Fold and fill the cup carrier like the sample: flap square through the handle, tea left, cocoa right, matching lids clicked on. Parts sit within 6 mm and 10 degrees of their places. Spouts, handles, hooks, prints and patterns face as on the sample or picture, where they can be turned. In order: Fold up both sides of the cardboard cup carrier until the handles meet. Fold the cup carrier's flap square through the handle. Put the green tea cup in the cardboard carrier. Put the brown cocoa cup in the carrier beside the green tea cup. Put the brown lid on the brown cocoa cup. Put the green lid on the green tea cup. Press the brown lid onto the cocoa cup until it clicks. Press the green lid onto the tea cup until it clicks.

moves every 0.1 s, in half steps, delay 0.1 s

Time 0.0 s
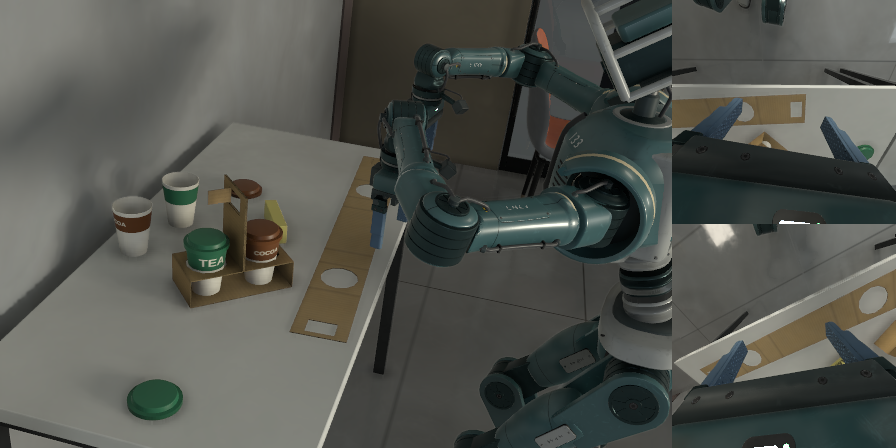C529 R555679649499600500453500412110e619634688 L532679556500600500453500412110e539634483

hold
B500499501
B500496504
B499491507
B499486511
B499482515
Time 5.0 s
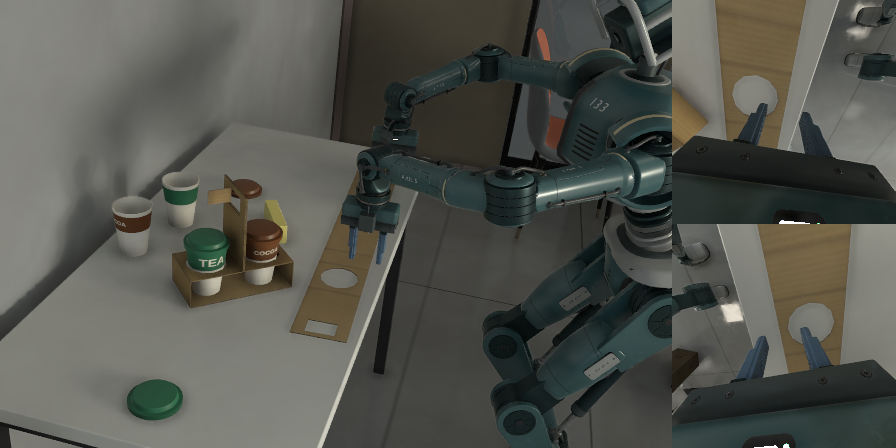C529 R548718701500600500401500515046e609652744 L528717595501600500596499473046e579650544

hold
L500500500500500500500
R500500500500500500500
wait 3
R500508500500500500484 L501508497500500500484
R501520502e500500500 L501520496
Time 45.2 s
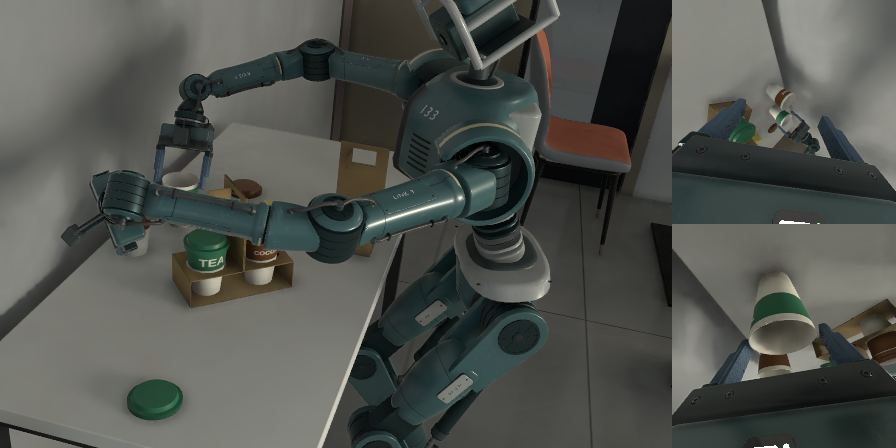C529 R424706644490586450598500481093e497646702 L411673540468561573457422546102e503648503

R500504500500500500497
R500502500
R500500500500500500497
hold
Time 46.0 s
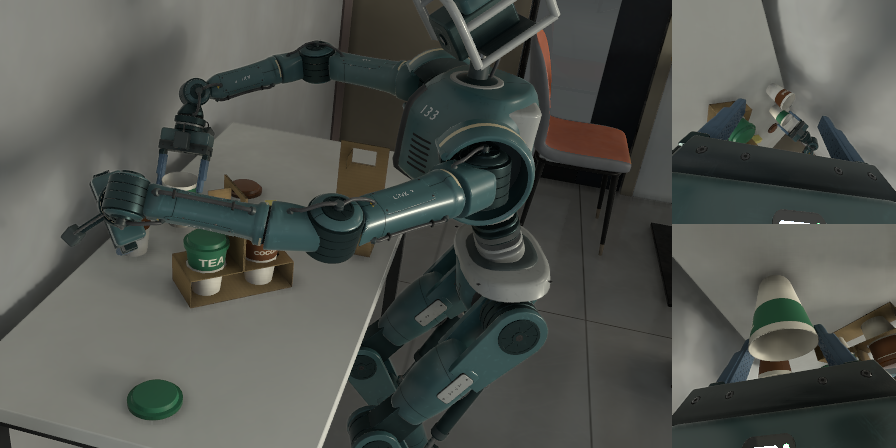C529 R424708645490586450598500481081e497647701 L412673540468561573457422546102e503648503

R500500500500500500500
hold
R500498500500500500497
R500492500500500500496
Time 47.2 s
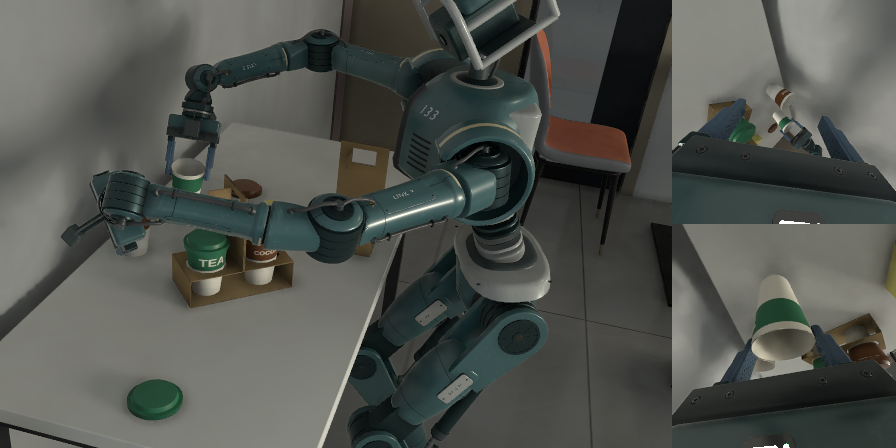C529 R430699643490590458599511500073e499640705 L412673540468561573457422546102e503648503

R563502481530444520500
R566500482528442516500e501466496
R568500482530440513500e500468494
R568496482529440511500
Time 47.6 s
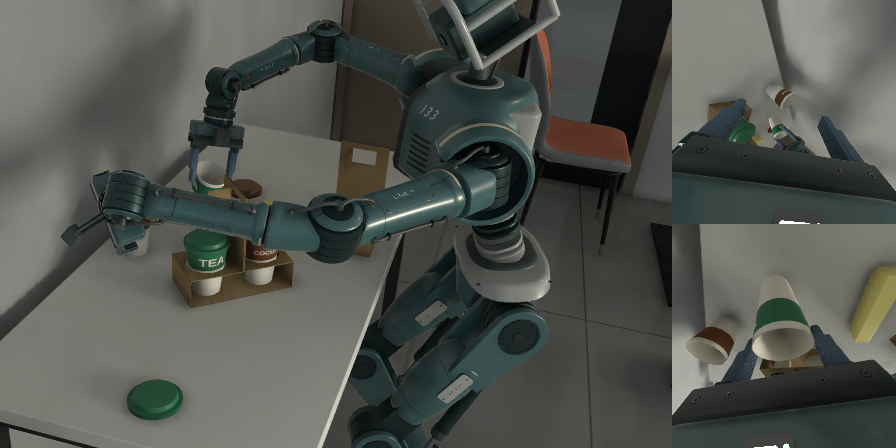C529 R441699639490596473590520538072e500634706 L412673540468561573457422546102e503648503

R570494481530440509500
R570490481529440505500
R572490481528438501500
R572488481529438499500
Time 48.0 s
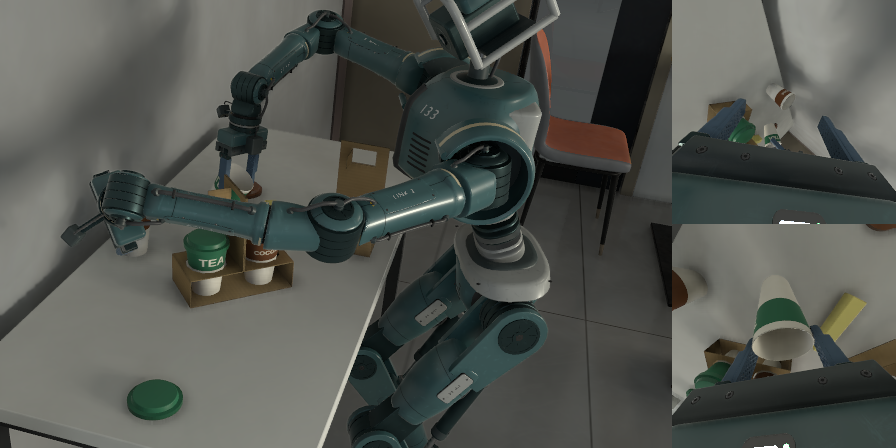C529 R458698635491599493558511581071e499629703 L412673540468561573457422546102e503648503

R572486482528440497500
R572484482528440495500e488466458
R574484482529440492500
R575484484530440488500
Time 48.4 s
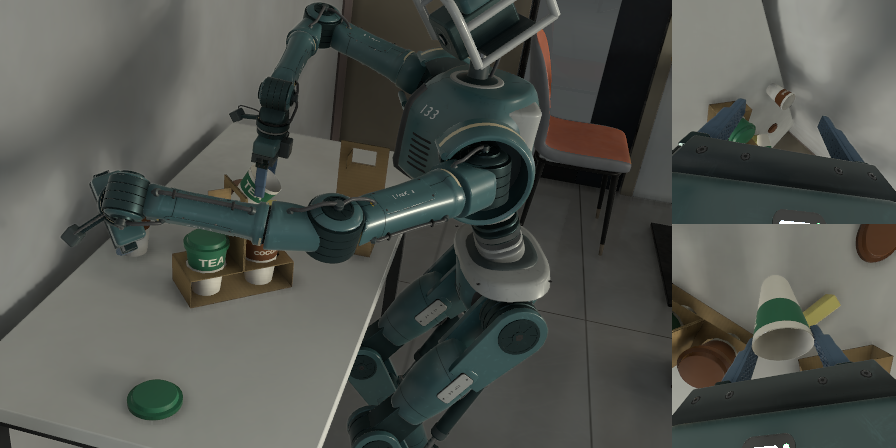C529 R474695631492599511516491598071e497622695 L412673540468561573457422546102e503648503

R575484486528440484500
R574482488528442482500
R574482488527442480500
R575482490529442478500
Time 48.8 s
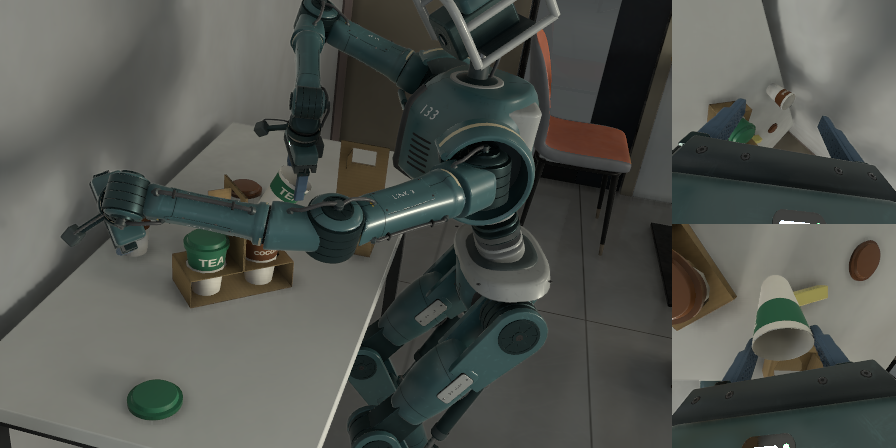C529 R490692628493595529471470591071e494617683 L412673540468561573457422546102e503648503

R576484494528444476500
R575484498527446472500
R575486503528446470500e498492435
R573490510527448468500e507478432
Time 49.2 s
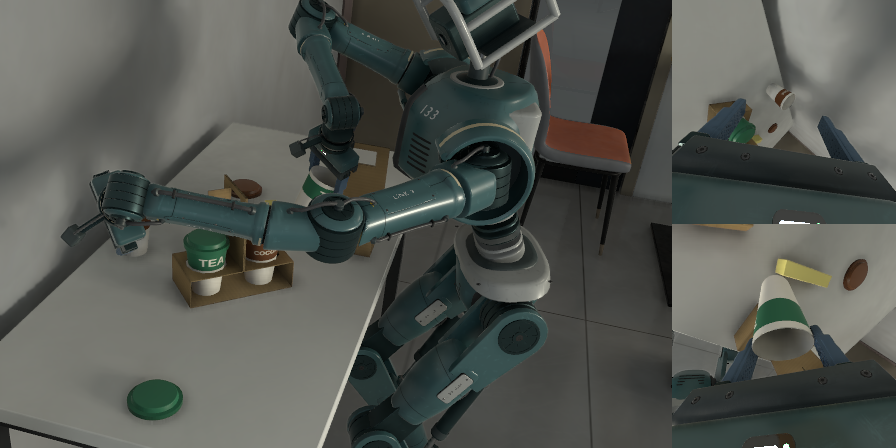C529 R506688626493589545431463562071e492615670 L412673540468561573457422546102e503648503

R569494517527450466500e506486441
R559500527525458468500e503496453
R550506530522466472500e506492460
R531506523513478481500e508490474
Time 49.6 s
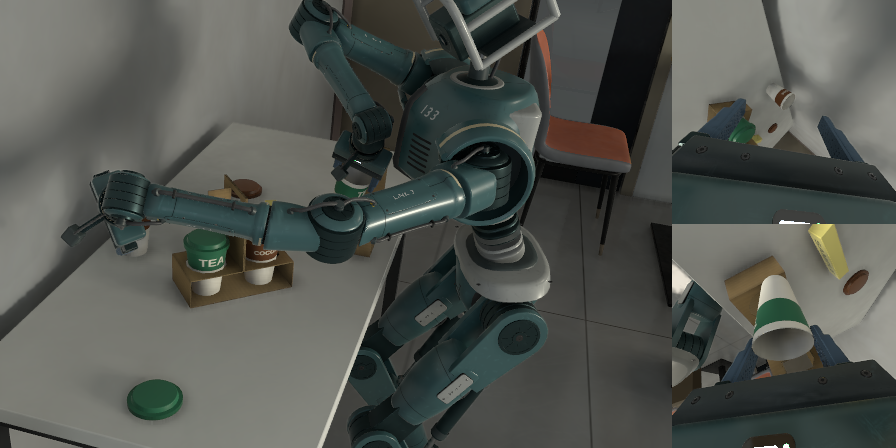C529 R521687629494580560407474525071e492613657 L412673540468561573457422546102e503648503

R515502512505488490500
R506500504
hold
R500500500
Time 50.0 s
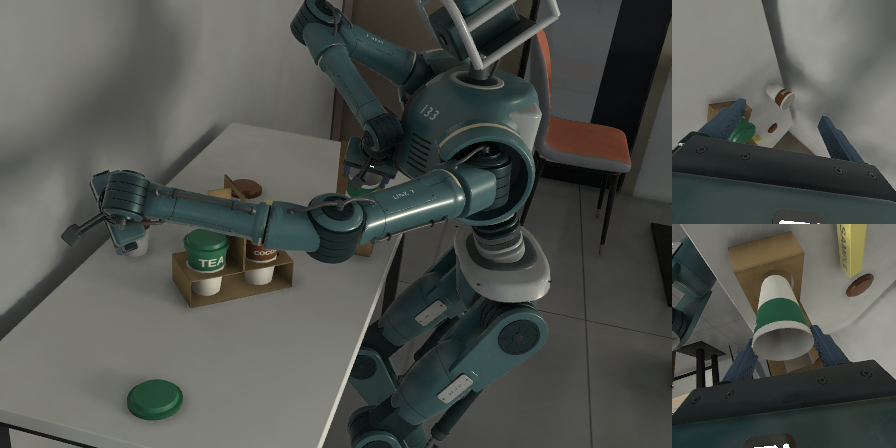C529 R525688633494576565403481513071e493612654 L411673540468561573457422546102e503648503

hold
R498502501
R499504504502500499500
R501506510501500497500
R503514516
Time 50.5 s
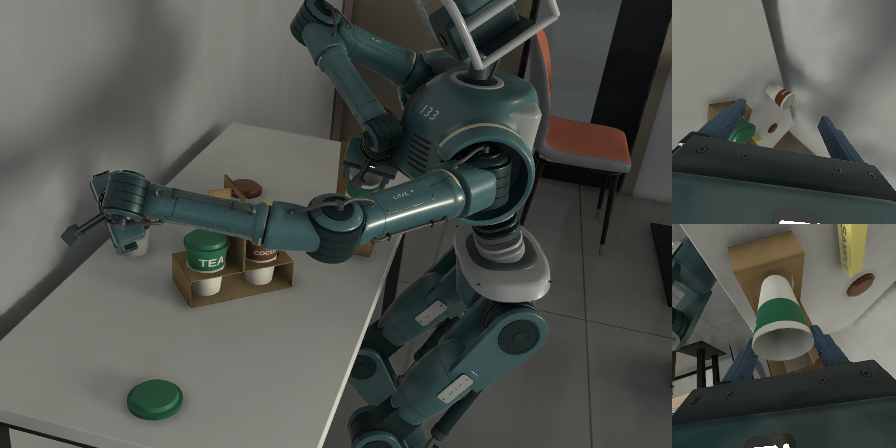C529 R525688633494576565403481513071e493612654 L412673540468561573457422546102e503648503

R503520522499500496500
R499528522498498494500
R497534518496500495500
R496538514494500494500
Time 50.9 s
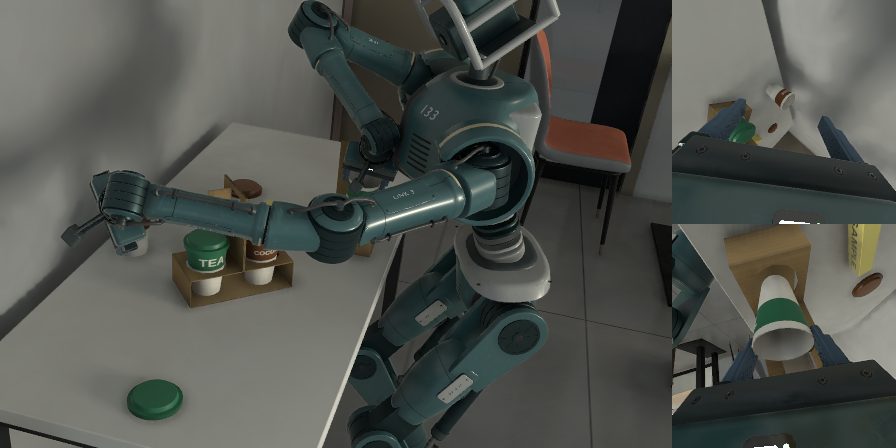C529 R525693637496576564402485512071e492615657 L412673540468561573457422546102e503648503

R493538511491500492500
R492538509489500491500
R492536509486500490500
R492534509484500490500
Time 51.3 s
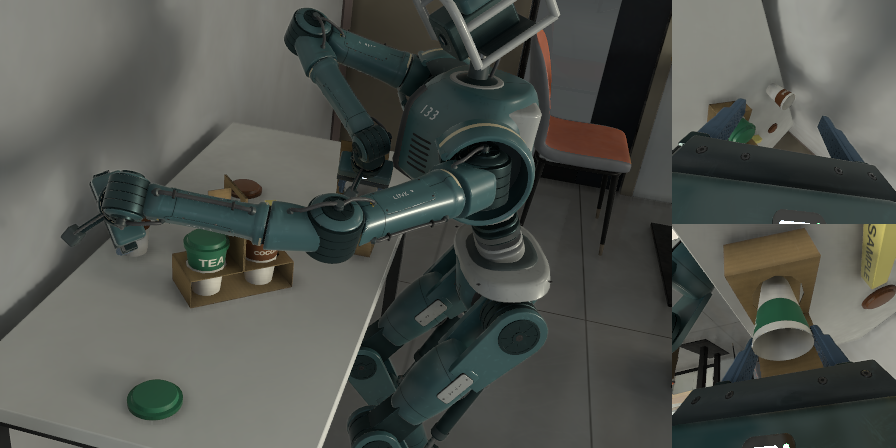C529 R524701640501580560401491513071e490620663 L412673540468561573457422546102e503648503

R494532508486500490500
R496524506489500493500
R497516505494500496500
R499508503497500497500
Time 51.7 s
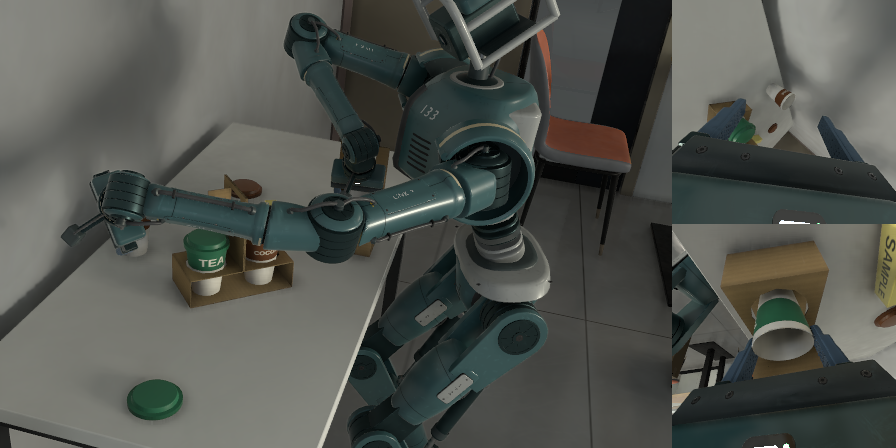C529 R523707642506585552401499514071e489625672 L411673540468561573457422546102e503648503

hold
hold
R500500500
R499496498
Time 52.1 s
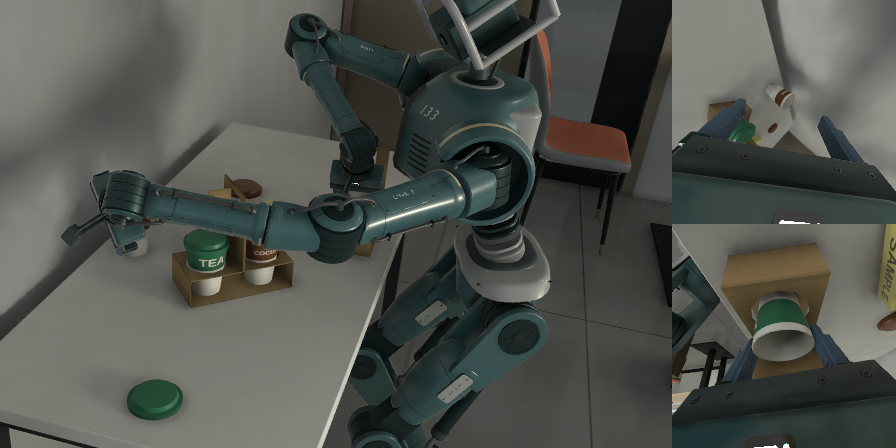C529 R523708642507586550401501514071e489625673 L412673540468561573457422546102e503648503

R497496497
R498496494
R497498492
R497500492500498500500
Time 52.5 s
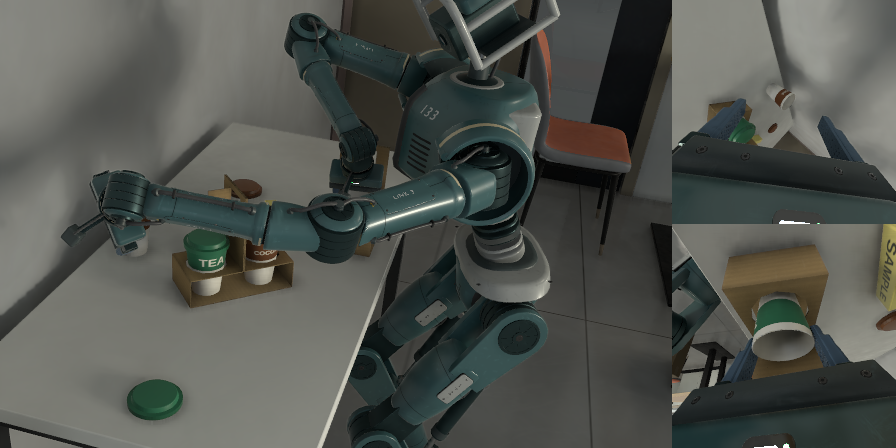C529 R522707641507586550401500514071e489625673 L412673540468561573457422546102e503649503

R498504494
hold
R500504500
hold
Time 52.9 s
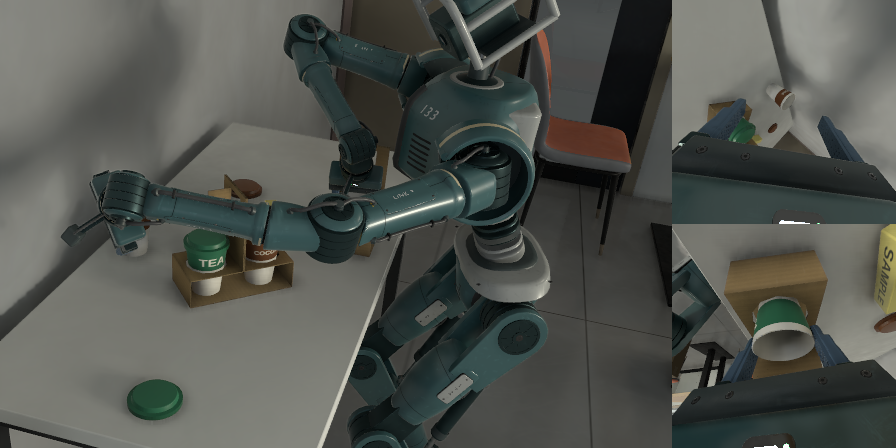C529 R522708640507586551401501513071e489625672 L412673540468561573457422546102e503648503

hold
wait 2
R500500500500500500531
hold
hold
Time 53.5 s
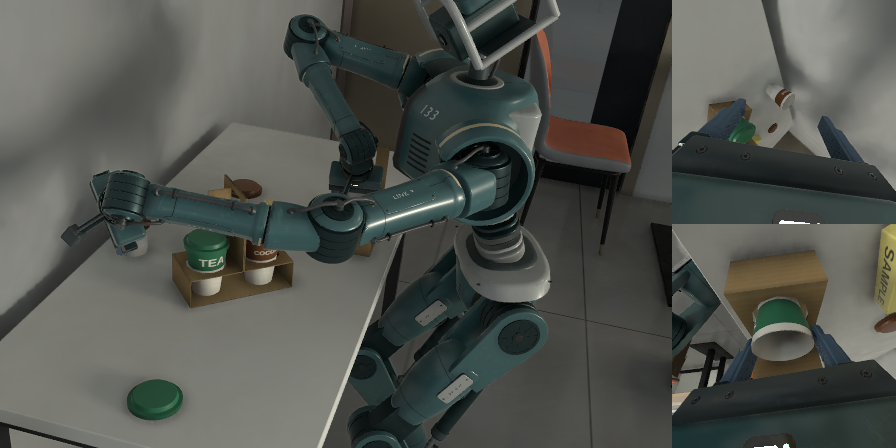C529 R522708640507586551401500513074e489625672 L412673540468561573457422546102e503648503

hold
hold
hold
R499494496
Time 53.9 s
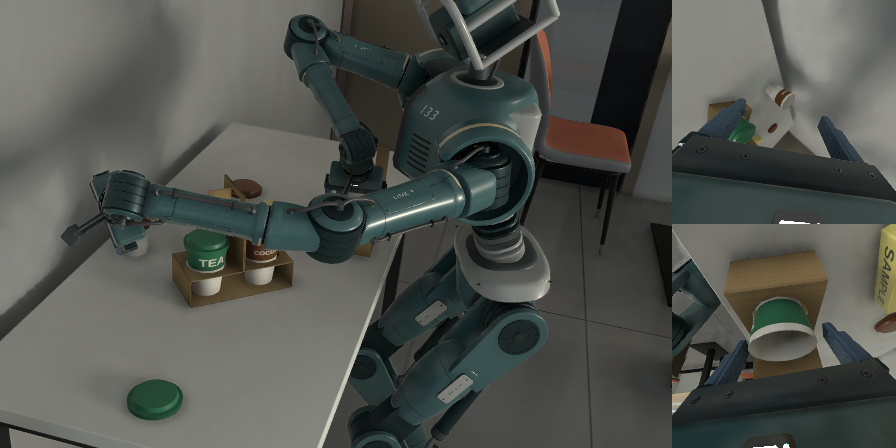C529 R522708640507586551401500513102e489625672 L412673540468561573457422546102e503648503

R499486490
R496474482
R496460474
R492442471498500501500
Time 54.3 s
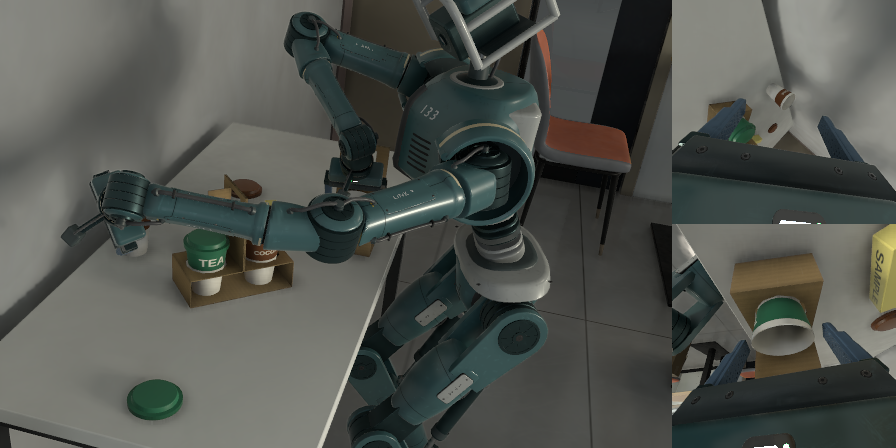C529 R522704637507586550401500513102e489624671 L412673540468561573457422546102e503648503

R487426473496500499500
R485410480494500500500
R482400485492500501500e530440532
R481400487494500502500
